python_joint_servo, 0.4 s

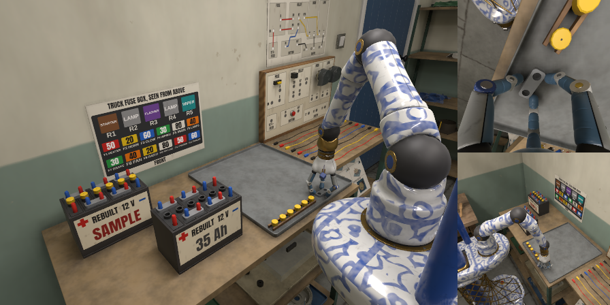R joints 42 50 9 110 -19 21 -19, 411 -239 19, 0 1 -100, 100 1 0, 42, tips 0 -29 146, 25 15 147, -25 14 146. Torso joints 592. Base. Camera -104 615 666, 71 -55 -45, -63 -77 -4
arm.servo_j([0.738, 0.878, 0.164, 1.927, -0.338, 0.364, -0.325])
arm.gripper.move(0.042)
arm.move_thumb(0.000, -0.029, 0.146)
arm.move_index(0.025, 0.015, 0.147)
arm.move_middle(-0.025, 0.014, 0.146)
torso.move(0.592)
base.move(0.000, 0.000, 0.000)

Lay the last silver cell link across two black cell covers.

arm.servo_j([0.738, 0.879, 0.163, 1.925, -0.338, 0.363, -0.324])
arm.gripper.move(0.015)
arm.move_thumb(0.000, -0.017, 0.147)
arm.move_index(0.015, 0.008, 0.147)
arm.move_middle(-0.014, 0.008, 0.146)
